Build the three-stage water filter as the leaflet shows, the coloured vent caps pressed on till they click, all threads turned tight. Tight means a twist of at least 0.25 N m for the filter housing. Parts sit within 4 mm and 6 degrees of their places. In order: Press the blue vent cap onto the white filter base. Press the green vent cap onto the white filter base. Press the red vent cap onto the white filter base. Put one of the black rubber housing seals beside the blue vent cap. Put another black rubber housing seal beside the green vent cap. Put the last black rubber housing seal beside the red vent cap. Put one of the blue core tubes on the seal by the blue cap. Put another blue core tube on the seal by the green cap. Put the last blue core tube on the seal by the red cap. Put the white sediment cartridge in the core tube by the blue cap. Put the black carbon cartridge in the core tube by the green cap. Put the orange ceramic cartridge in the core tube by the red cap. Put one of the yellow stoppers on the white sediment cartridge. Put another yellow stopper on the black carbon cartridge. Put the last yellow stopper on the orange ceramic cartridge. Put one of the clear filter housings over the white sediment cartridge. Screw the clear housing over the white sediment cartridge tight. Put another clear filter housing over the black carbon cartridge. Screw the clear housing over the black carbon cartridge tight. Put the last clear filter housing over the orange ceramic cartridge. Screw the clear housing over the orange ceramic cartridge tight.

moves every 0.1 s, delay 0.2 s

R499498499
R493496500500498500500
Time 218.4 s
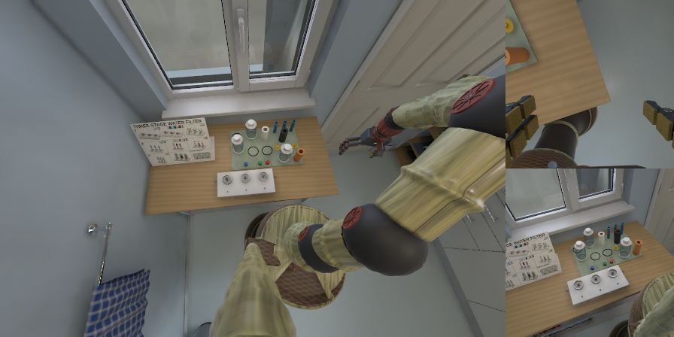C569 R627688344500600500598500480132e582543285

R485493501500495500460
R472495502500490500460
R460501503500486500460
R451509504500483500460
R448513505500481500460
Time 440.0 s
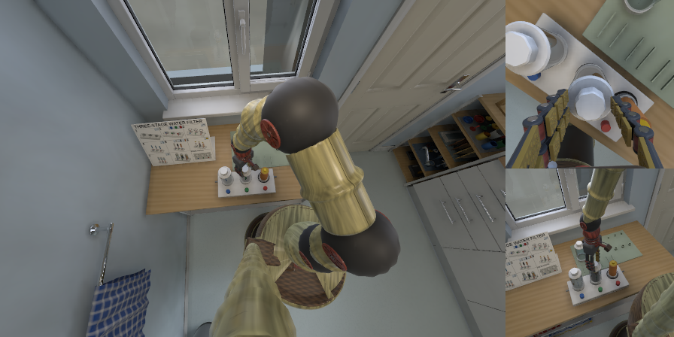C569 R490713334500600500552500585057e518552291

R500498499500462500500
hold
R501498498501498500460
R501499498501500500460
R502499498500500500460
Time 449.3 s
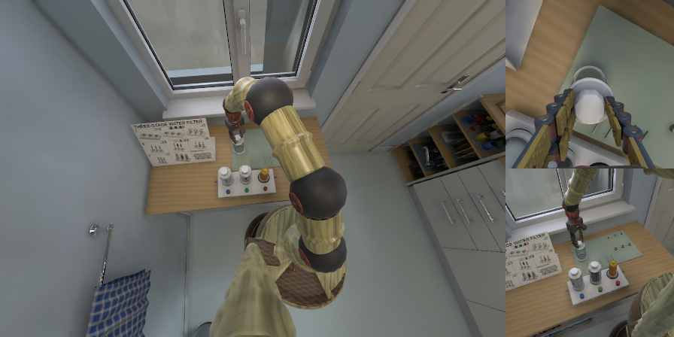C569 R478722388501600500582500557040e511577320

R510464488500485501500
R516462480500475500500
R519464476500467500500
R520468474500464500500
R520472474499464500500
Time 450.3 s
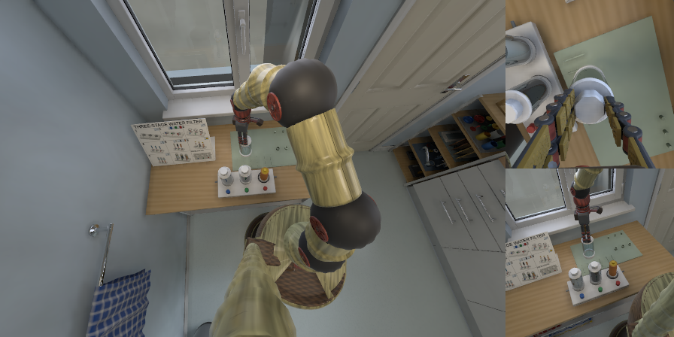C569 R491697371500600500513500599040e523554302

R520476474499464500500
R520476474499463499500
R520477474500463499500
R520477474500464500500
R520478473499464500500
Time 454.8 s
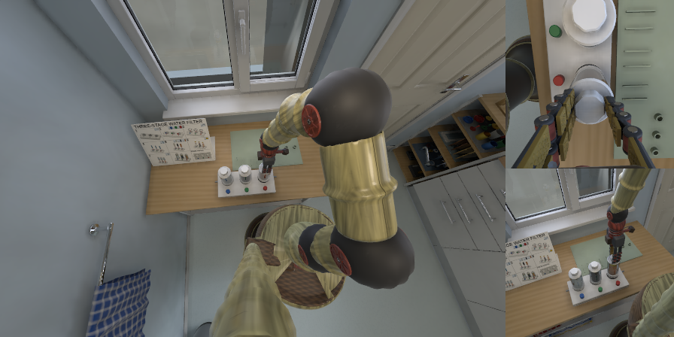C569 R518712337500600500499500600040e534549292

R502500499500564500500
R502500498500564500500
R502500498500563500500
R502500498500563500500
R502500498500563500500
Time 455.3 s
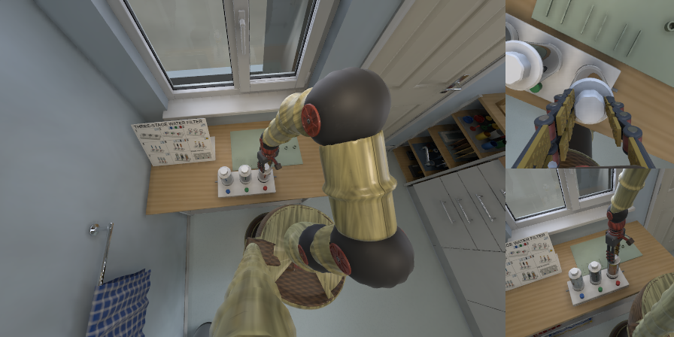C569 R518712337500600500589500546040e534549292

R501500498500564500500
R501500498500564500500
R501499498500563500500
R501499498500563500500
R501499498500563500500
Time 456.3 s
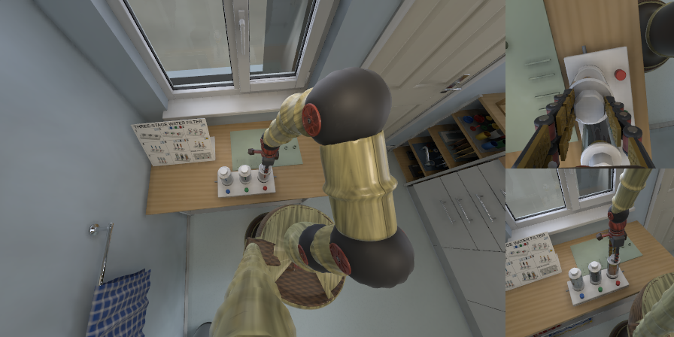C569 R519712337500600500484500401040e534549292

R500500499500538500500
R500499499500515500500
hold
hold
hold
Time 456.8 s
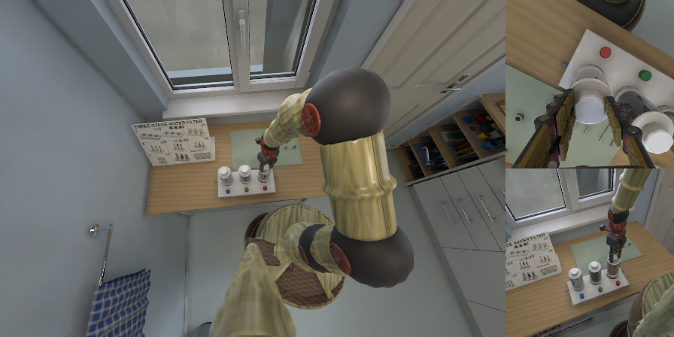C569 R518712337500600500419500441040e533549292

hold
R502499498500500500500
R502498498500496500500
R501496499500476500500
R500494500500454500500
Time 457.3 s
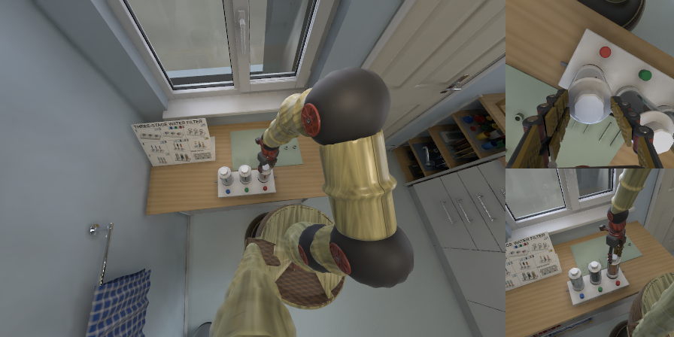C569 R519712337500600500419500441057e534549292

R500495500500442500500
R500497499500440500500
R501498499500439500500
R501498499500439501500
R501498499500439501500
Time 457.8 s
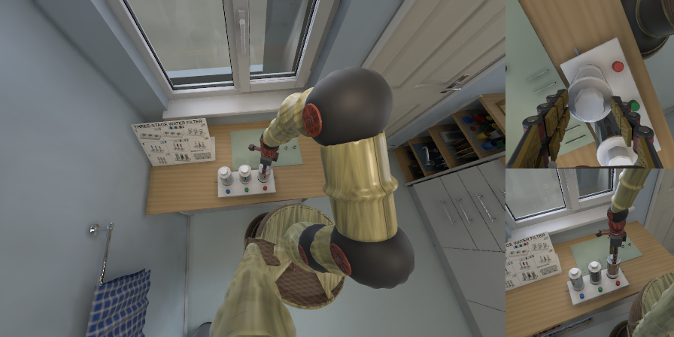C569 R518711337500600500480500402057e534548291

R501499499500439500500
R501499499500439500500
R501499499500439500500
R501498499500439500500
R501498498500439500500
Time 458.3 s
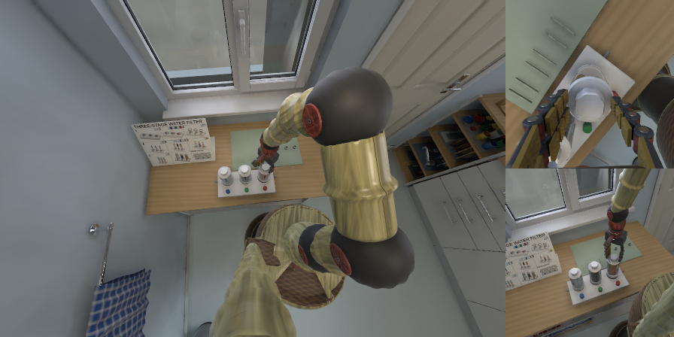C569 R518711337500600500577500436057e534548292

R501498498500439500500
R501499498500440500500
R501499499500439500500
R501499499500439500500
R501499499500439500500
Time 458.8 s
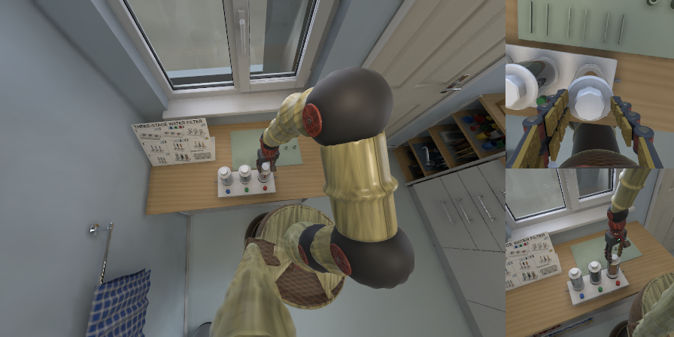C569 R519711337500600500593500536057e534548291

R501499499500439500500
R500498499500439501500
R500498499500439501460
R501499499500440500460
R501499499501443500460
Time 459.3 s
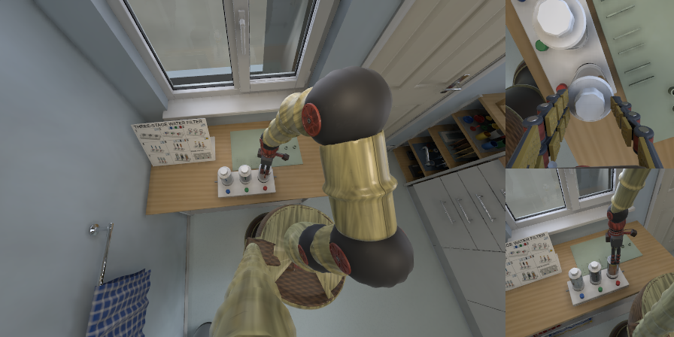C569 R518711337500600500512500599057e534548292

R501499499501463500500
R501498498500485500460
R501498498500498500460
R500498499500500500460
R501498498500500500490
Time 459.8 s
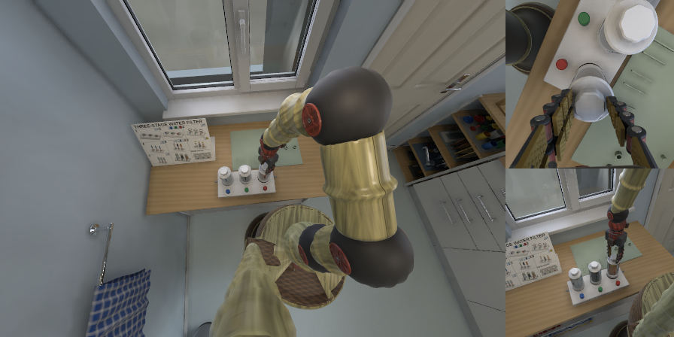C569 R519712337500600500441500581042e534548292

R501498498500500500490
R501498498500500500490
hold
hold
hold
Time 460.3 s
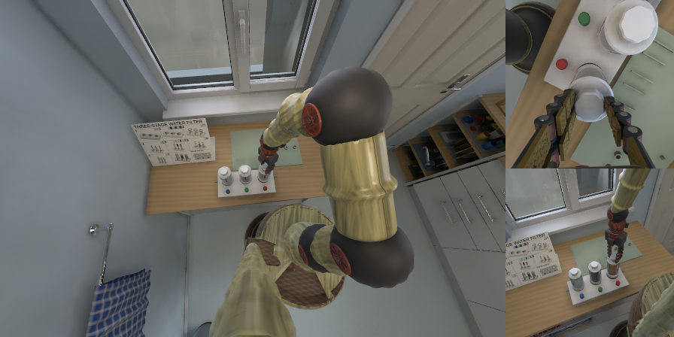C569 R518712337500600500440500580040e534548291

hold
R501499498500524500500
R501499498500548500500
R501499498500561500500
R501499498500561500500
R501499498500561500500
R501499498500561500500
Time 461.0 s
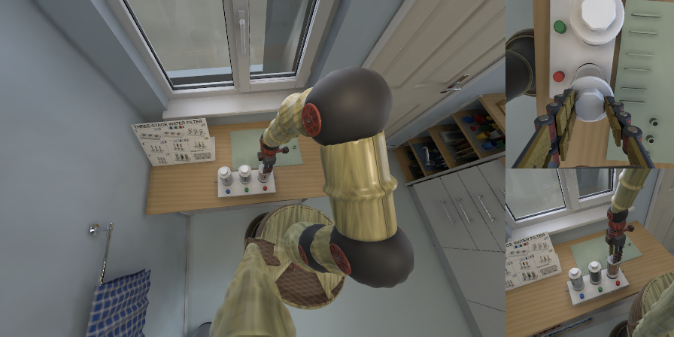C569 R518712337500600500489500599040e534548291

R501499498500561500500
R501499499500561500500
R501499499500561500500
R501499499500561500500
R501499499500561500500
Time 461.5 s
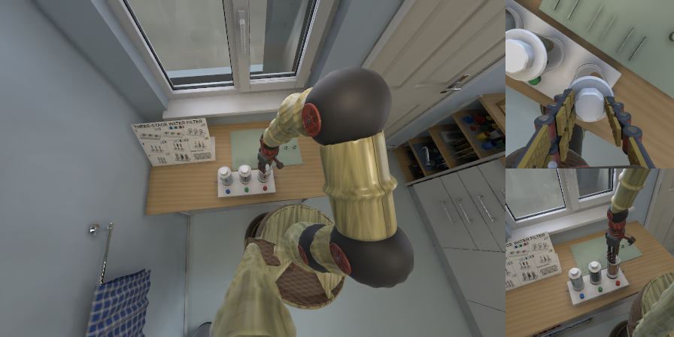C569 R519712337500600500582500557040e534549292

R501499499500561500500
R501499499500561500500
R501499499500561500500
R501499499500561499500
R501499499500561499500
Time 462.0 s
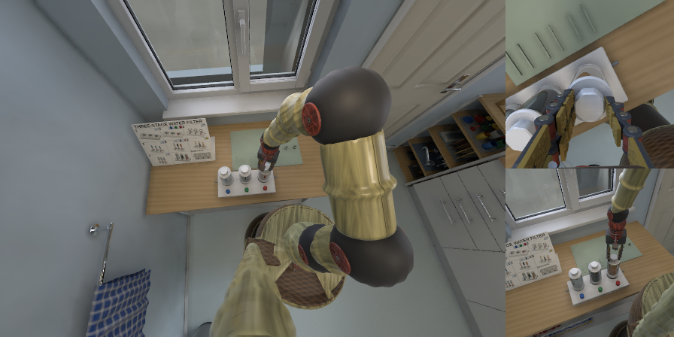C569 R519712337500600499589500455040e534549292

R501499499500561499500
R501499499500561499500
R501499499500561499500
R501499499500561500500
R501499499500561500500
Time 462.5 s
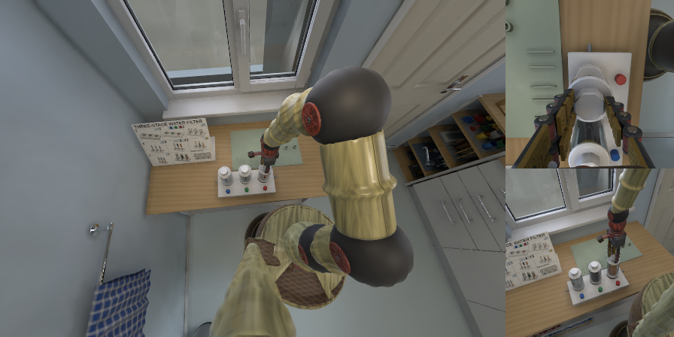C569 R519712337499600500503500400040e534549292

R501499499500557500517
R501499499500537500500
R501499499500515500500
hold
hold
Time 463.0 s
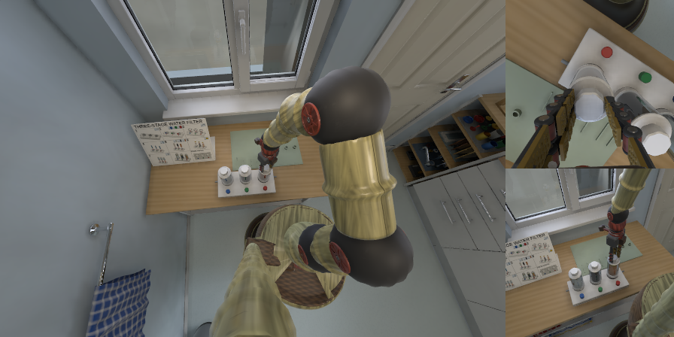C569 R519712337500600500421500439040e534549292

R501498498
hold
hold
R501498499500496500500
R501498499500476500500
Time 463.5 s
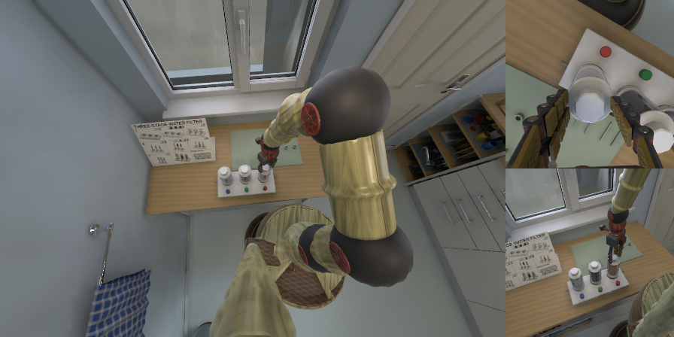C569 R518712337500600500419500441057e534549292

R501497499500454500500
R500497499500442500500
R500498499500440500500
R501499499500439500500
R501499499500439500500
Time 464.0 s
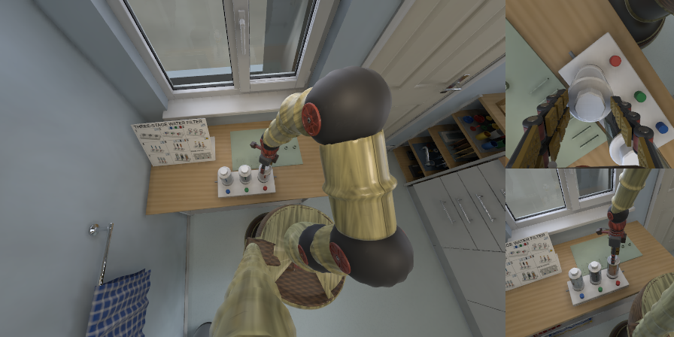C569 R518712337500600500460500408057e534549292

R501498499500439500500
R501498498500439500500
R501499498500439500500
R501499499500439500500
R501499499500439500500
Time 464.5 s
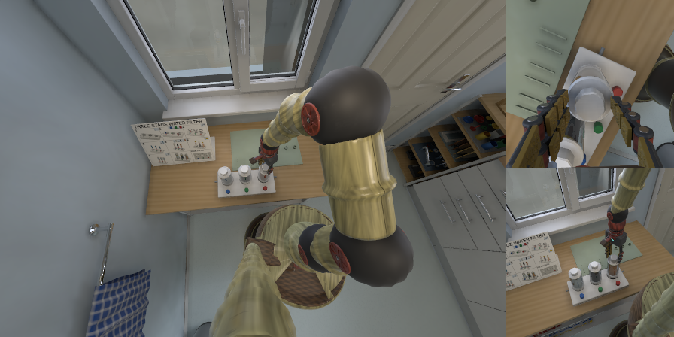C569 R518712337500600500561500421057e534549292

R501498499500439500500
R501498499500440500500
R501498499500440500500
R501499499500439500500
R501499498500439500500
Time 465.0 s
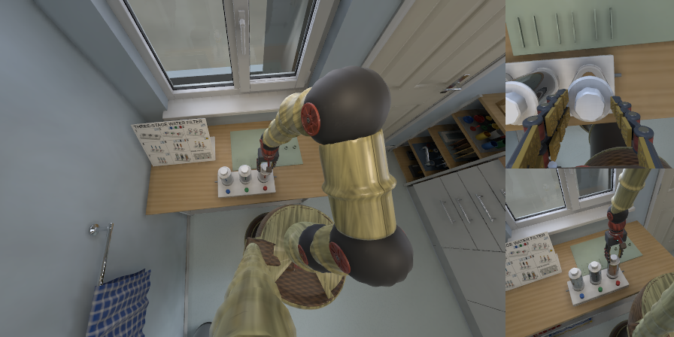C569 R518712337500600500599500516057e533549292

R501499499500439500500
R501499499500439500500
R501499499500439500500
R500498499500439500460
R500498499500439500460
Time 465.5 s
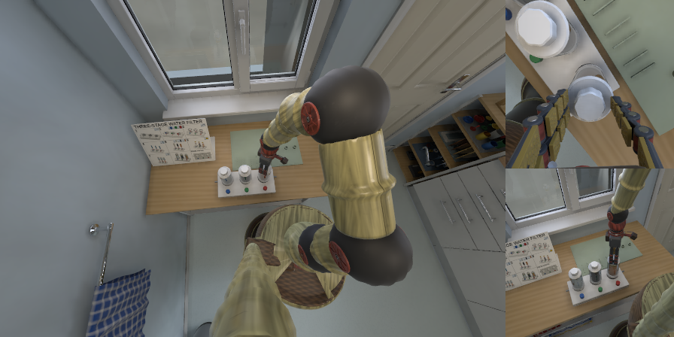C569 R519712337500600500533500594057e533549293

R501498498500443500460
R501499498500463500500
hold
R501499499500498500460
R501498499500500500460
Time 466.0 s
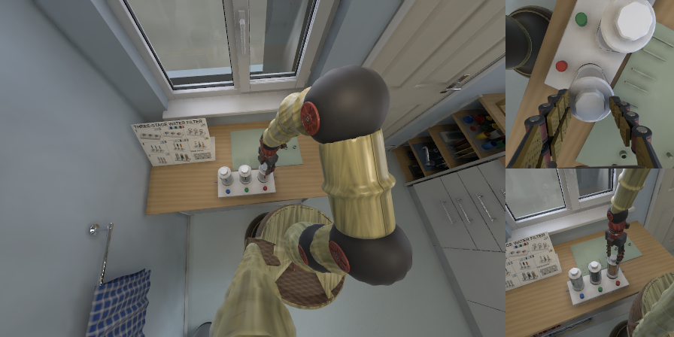C569 R519712337500600500443500582051e533549293

R501498498500500500490
R501498498500500500490
R501498498500500500490
hold
hold
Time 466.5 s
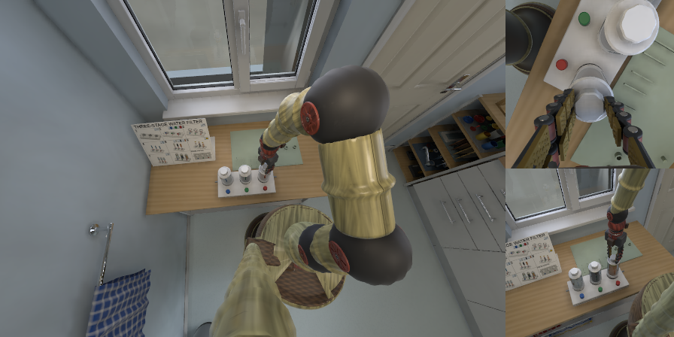C569 R518712337500600500441500581040e533549292

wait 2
R501498498500524500500
R501499498500548500500
R501499498500560500500
R501499498501561500500
R501499498501561500500
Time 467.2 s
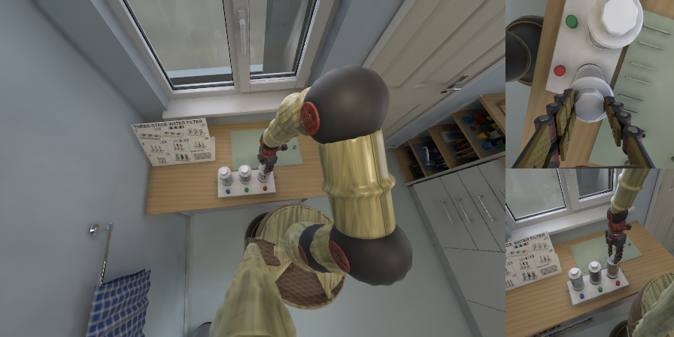C569 R518712337500600500468500595040e533549292

R501499498501562500500
R501499498501562500500
R501499498501562500500
R501499498500561500500
R501499498500561500500
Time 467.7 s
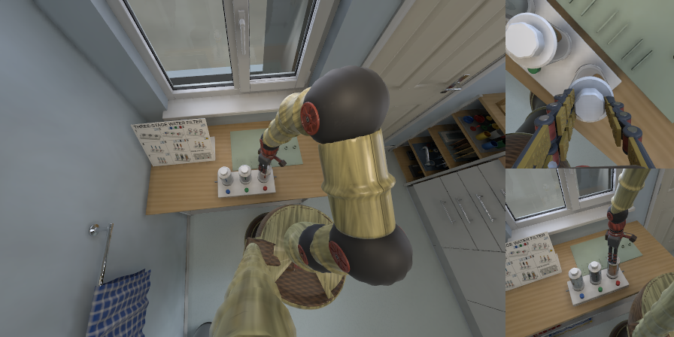C569 R518713337500600500568500573040e533549292

R501499498500561499500
R501499498500561499500
R501499498500561499500
R501499499500561499500
R501499499500561500500
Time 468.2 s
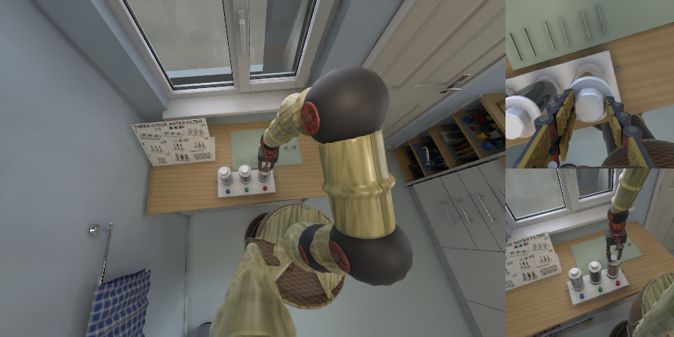C569 R518713337500600500597500476040e533549293

R501499499500561500500
R501499499500561500500
R501499499500561500500
R501499499499561500500
R501499499499561500500
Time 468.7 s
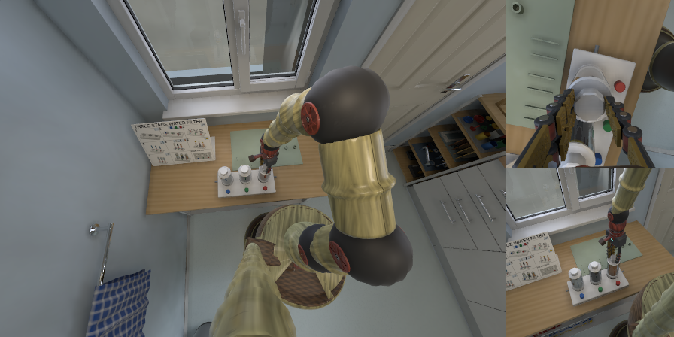C569 R519713337500600500525500403040e534549293

R501499499499561500500
R501499499499557500517
R501499499500538500500
hold
hold
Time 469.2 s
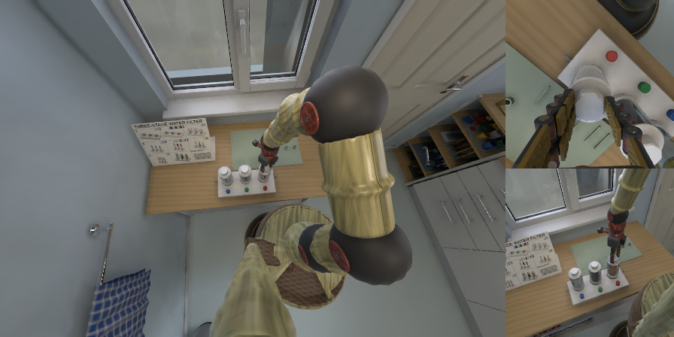C569 R519713337500600500428500430040e534549293

hold
hold
R500498498500496500500
R500497499500476500500
R501497499500454500500
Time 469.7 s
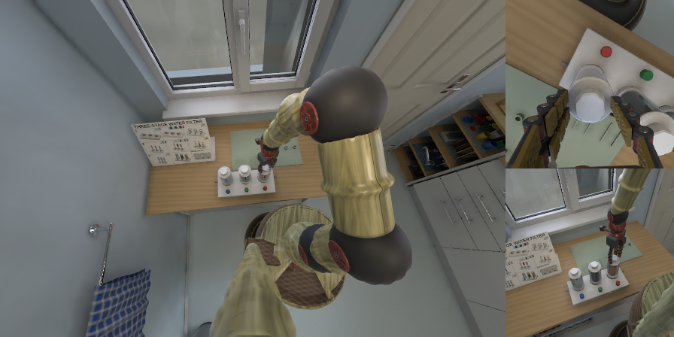C569 R518713337500600500419500441057e533549293

R501497499500441500500
R501498498499438500500
R501498499499437500500
R501499499500438500500
R501499499500438501500
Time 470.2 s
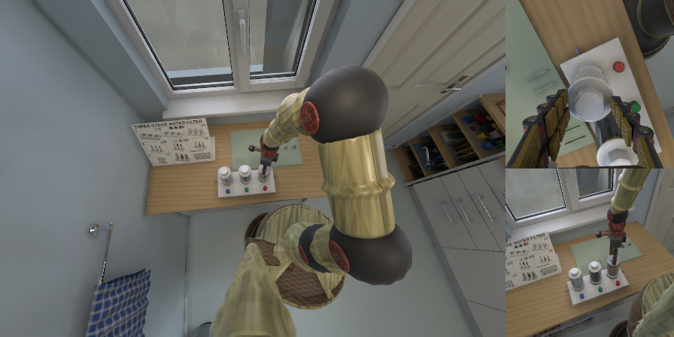C569 R518713337500600500481500402057e533549293

R501499498500438500500
R501498499500438500500
R501499498500438500500
R501499499500438500500
R501499499500438500500
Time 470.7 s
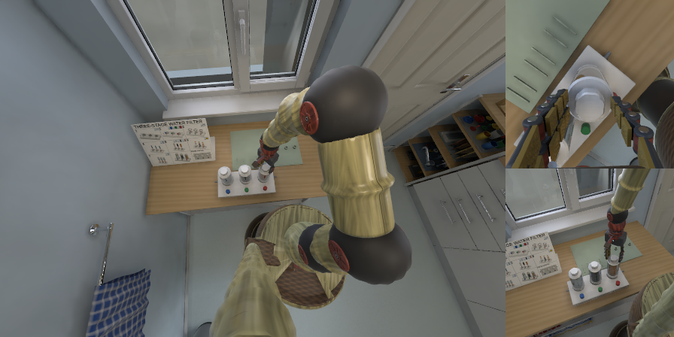C569 R518713337500600500579500438057e533549293

R501498499500438500500
R501498498500438500500
R501499498500438500500
R501499499500438500460
R501499499500438500460
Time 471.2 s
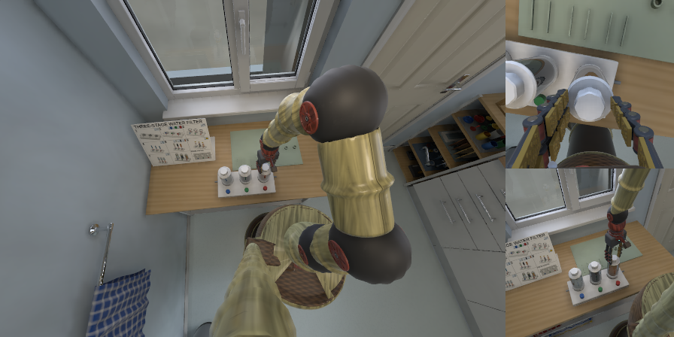C569 R519713337500600500591500541057e533549293

R501498499500442500460
R501498499500462500500
R500499499500485500460
R500499499500498500460
R500499498500500500490
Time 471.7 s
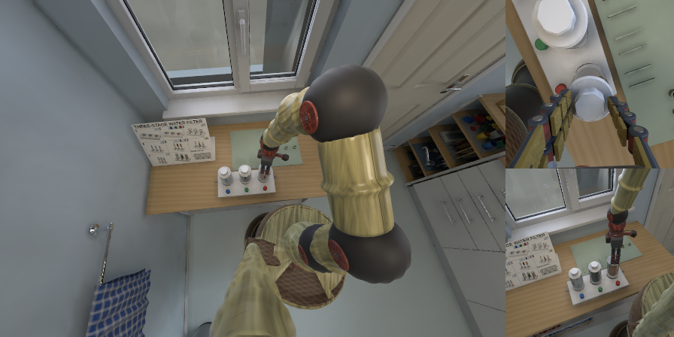C569 R519713337500600500517500598045e533549293

R500499498500500500490
R501499498500500500490
hold
hold
hold
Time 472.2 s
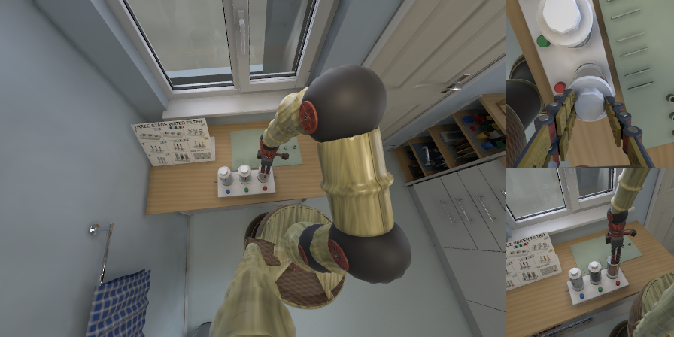C569 R518713337501600500515500599040e533549293

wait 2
R500499498500525500500
R500499498500549500500
R500499499500562500500
R500499499500562500500
R500499499501562500500
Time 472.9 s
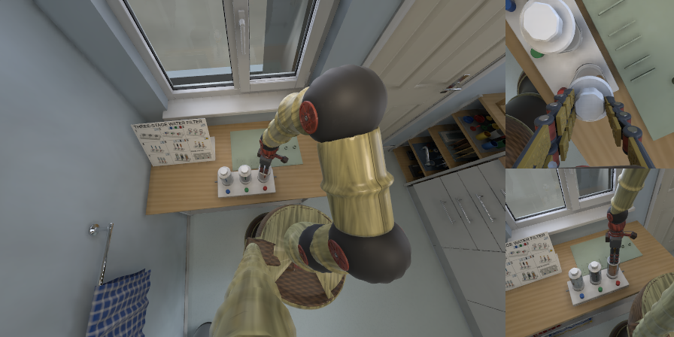C569 R518713337501600500554500584040e533549293

R501499499501562500500
R501499499501562500500
R501499499501562500500
R501499499501562500500
R501499499500562500500
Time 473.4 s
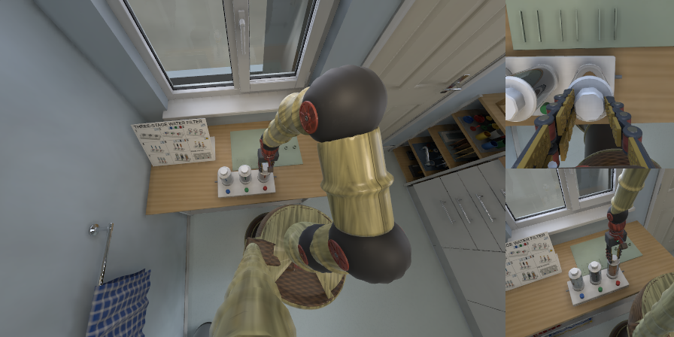C569 R519713337500600499600500491040e533549293

R501499499500562500500
R501499499500562500500
R501499499500563500500
R501500499500563500500
R501500499500562500500
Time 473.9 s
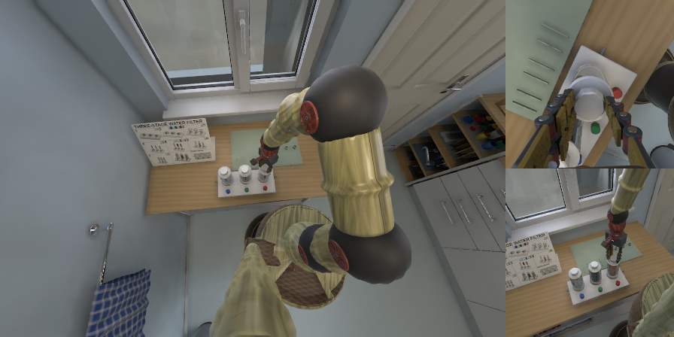C569 R519713337500600500548500412040e534549294

R501500499500562500500
R501500499500562500500
R501500499500558500500
R501499499500538500500
hold
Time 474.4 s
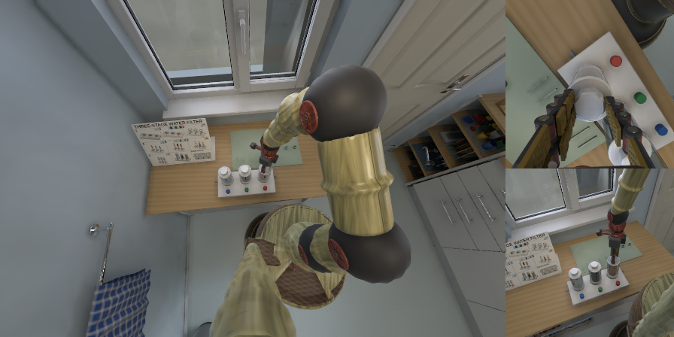C569 R518714337500600500443500418040e533549294

hold
R501499498500503500500
hold
hold
R501499499500503500516
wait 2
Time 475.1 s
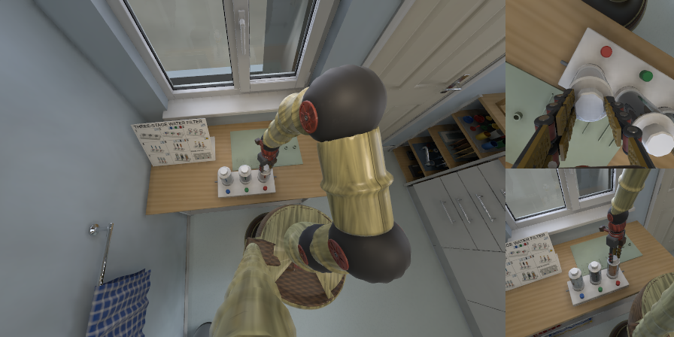C569 R518714337500600500421500439040e533549294

hold
hold
hold
R501493498500500500500
R501485498
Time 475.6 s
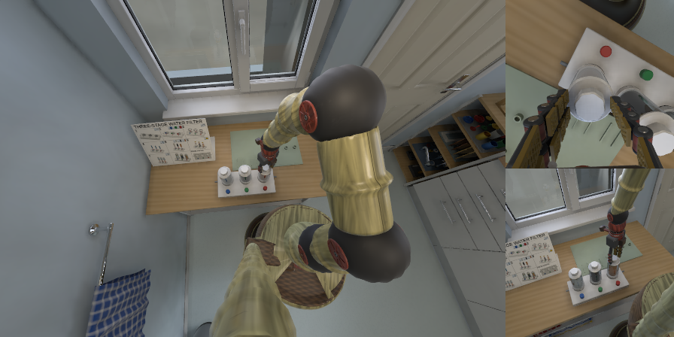C569 R518714337500600500419500441056e533549294

R501473497500499500500
R502463495500497500500
R504462490500493500500
R507469482500487500500
R508478476499483500500
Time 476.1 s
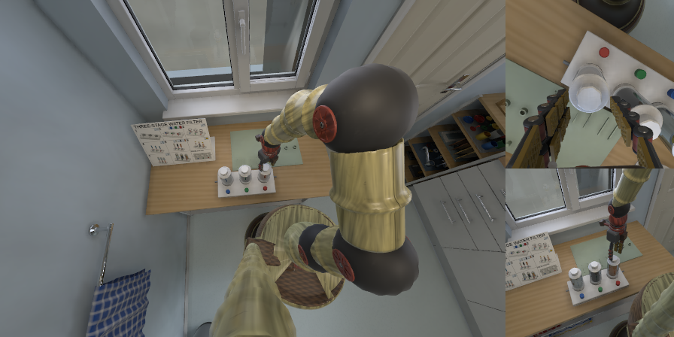C569 R519702336500600501421500439056e536544286

R509484475499482500500
R508489477499483500500
R508492479500485500500
R507495481500487500500
R505496486500490500500
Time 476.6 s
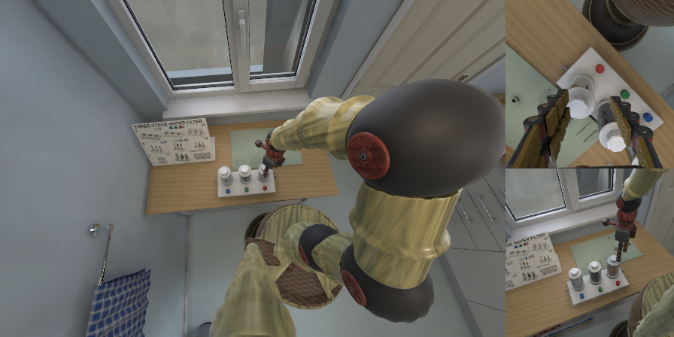C569 R522694326500600500441500419056e540536273

R503497490499494500500
R502498495499497500500
hold
hold
R501498499
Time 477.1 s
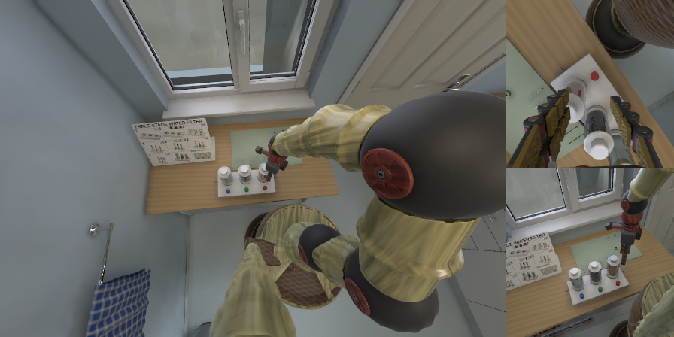C569 R524693321499600500452500412056e542535268

hold
hold
hold
hold
hold
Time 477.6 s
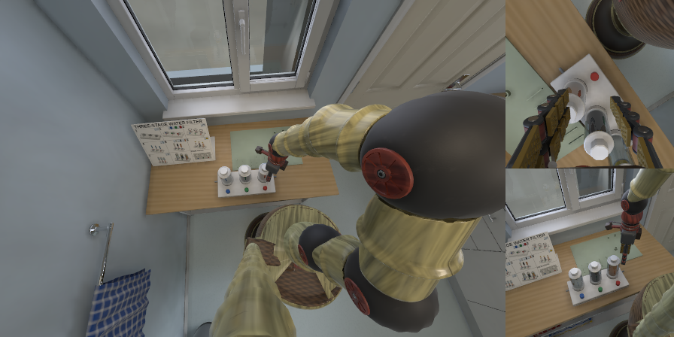C569 R524693321499600500452499412056e542535267

hold
hold
hold
hold
hold
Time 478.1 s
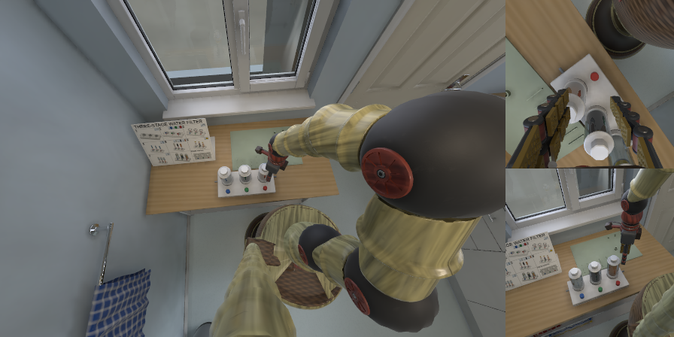C569 R524693321500600500452499412056e542535267

done
